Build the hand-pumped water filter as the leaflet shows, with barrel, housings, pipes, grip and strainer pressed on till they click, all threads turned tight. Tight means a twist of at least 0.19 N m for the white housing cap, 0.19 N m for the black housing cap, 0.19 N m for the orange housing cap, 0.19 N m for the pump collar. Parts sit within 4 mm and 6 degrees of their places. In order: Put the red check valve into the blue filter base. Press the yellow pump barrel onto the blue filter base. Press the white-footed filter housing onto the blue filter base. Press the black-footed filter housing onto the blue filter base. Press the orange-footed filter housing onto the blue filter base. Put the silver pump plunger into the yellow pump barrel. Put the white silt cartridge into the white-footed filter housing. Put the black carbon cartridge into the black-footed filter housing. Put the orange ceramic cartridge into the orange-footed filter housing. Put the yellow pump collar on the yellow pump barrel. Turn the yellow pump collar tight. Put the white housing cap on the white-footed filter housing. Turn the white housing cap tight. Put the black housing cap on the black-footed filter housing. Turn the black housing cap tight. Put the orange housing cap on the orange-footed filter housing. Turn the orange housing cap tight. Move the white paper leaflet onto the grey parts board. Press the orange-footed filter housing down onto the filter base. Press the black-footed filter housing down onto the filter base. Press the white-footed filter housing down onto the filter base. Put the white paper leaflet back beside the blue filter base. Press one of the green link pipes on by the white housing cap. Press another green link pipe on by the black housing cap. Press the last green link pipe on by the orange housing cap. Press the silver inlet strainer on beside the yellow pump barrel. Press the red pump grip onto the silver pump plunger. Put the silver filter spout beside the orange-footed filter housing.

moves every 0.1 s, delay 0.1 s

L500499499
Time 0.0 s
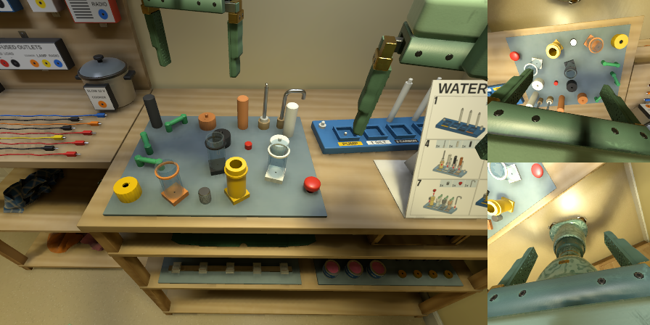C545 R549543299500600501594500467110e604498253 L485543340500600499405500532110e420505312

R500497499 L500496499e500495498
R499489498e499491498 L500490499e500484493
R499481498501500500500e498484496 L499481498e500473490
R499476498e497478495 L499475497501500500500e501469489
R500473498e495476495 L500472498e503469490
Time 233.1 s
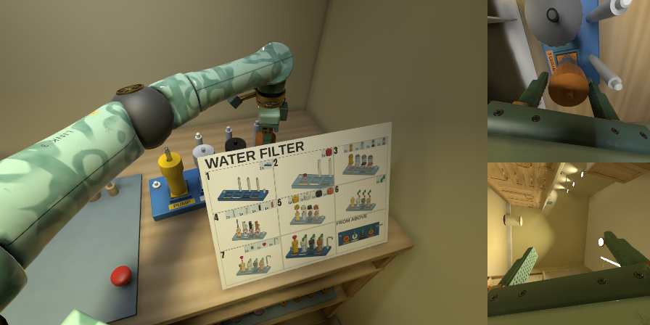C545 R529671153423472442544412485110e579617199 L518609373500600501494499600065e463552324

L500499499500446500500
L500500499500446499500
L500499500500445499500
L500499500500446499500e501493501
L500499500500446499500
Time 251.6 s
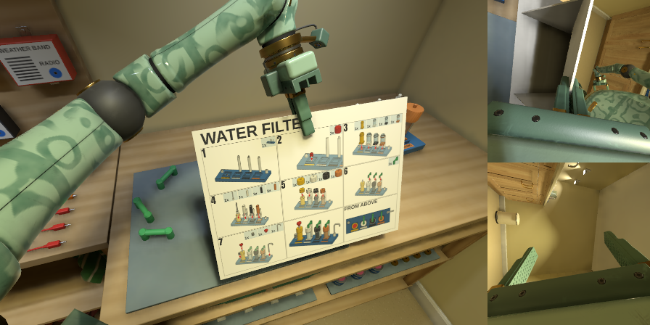C545 R529671153423472442544412484110e580617199 L532570334537584461523450416003e452552326

hold
hold
hold
hold
L490498506500499500500
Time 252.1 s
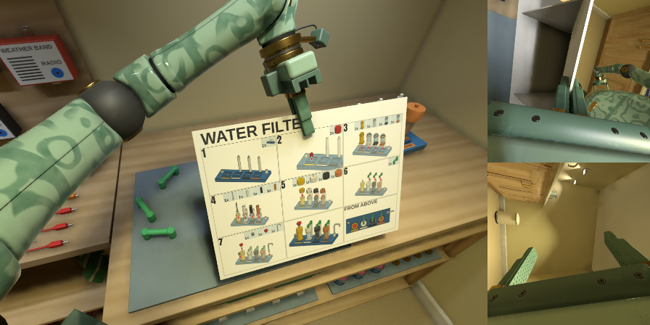C545 R529671153423472442544412484110e579616199 L532570334537584460523450416003e451552326

L481498514500497500500
L471498521500495499500
L463499526500495499500
L459499529500494500500
L460501528501494500500
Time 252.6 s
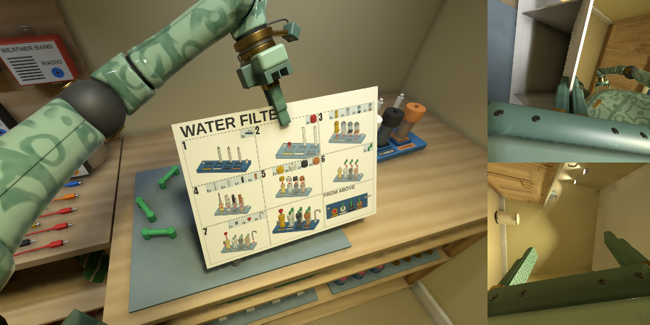C545 R529671153423472442544412484110e580616199 L520570343540584463528451418003e442552326

L469509522501496500500
L480517514500497500500
L490518507
L496515502
L499509500
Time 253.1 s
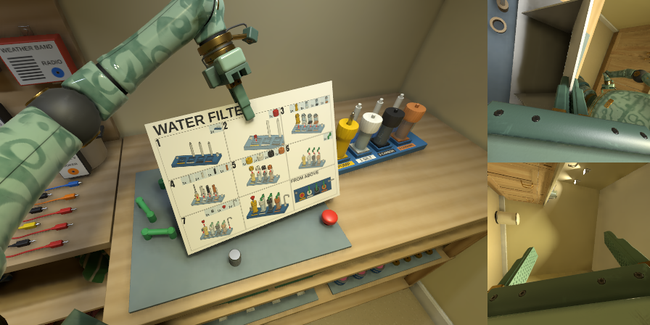C545 R529671153423472442544412485110e580616199 L505577354543584467534452419003e433556325

hold
hold
hold
L500502499
L500506499499499500500
L500507499
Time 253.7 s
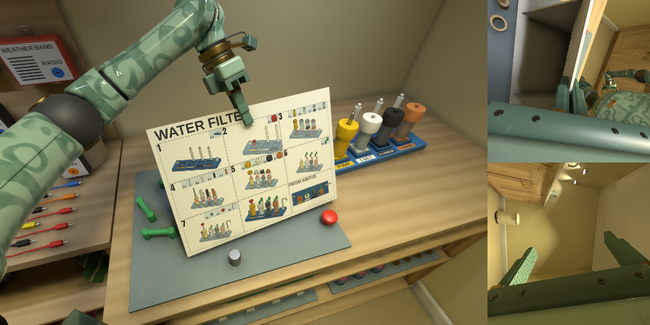C545 R529671153423472442544412484110e580616199 L505579354542585467534452419003e433558324

L500505499
L500502499
hold
hold
L500500500500500500500
L500501500
